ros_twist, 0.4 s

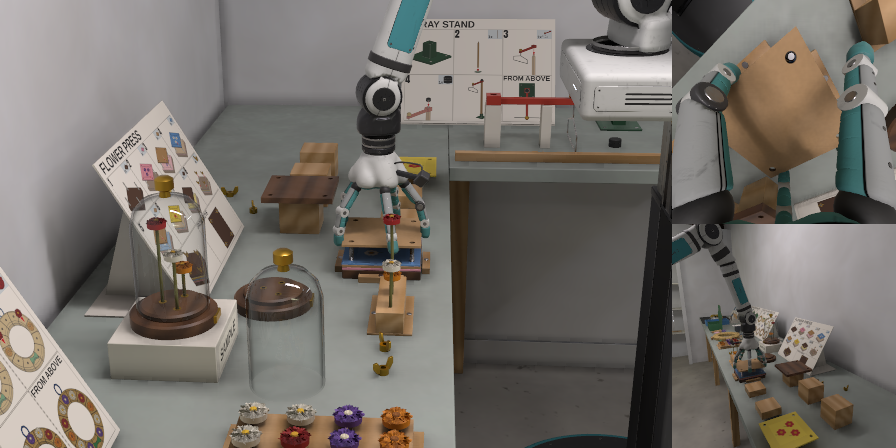R 503 137 69, 1 0 -100, 100 0 1, 150, tips 0 -85 147, 100 -32 140, 49 66 147, -48 67 148, -89 -29 145. Base. Camera 409 1856 730, 9 -93 -35, -100 -9 -1

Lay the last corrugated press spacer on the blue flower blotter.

twist: {linear: {x: -0.002, y: 0.002, z: -0.039}, angular: {x: 0.00, y: 0.00, z: 0.00}}
gripper: {position: 0.135}
thumb: {thumb_x: 0.000, thumb_y: 0.000, thumb_z: 0.000}
index: {index_x: 0.000, index_y: 0.000, index_z: 0.000}
middle: {middle_x: 0.000, middle_y: 0.000, middle_z: 0.000}
ring: {ring_x: -0.003, ring_y: -0.001, ring_z: 0.000}
little: {little_x: 0.000, little_y: 0.000, little_z: 0.000}
cmd_vel: {linear: {x: 0.000, y: 0.000}, angular: {z: 0.000}}
